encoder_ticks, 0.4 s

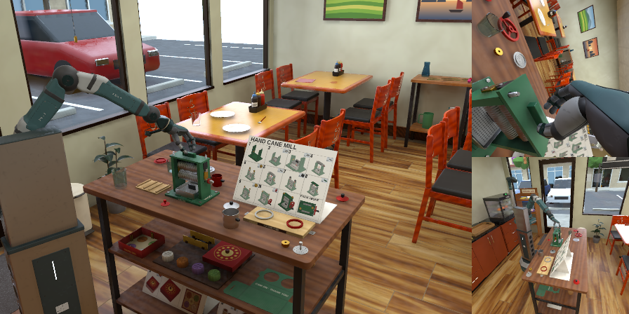R joints 102 32 94 5 -41, -89 -655 225, -44 -21 -87, 33 -94 6, 30, tips 15 24 125, 24 69 126, 7 70 125. Torso joints 691. Base. Camera -1636 272 878, 74 -57 -36, -62 -79 -2
3208,2417,3122,2101,1586,30,15,24,125,24,69,126,7,70,125,691,0,0,2048

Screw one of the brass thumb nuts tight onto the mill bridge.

3208,2402,3112,2126,1586,30,15,24,125,24,69,126,6,70,125,691,0,0,2048
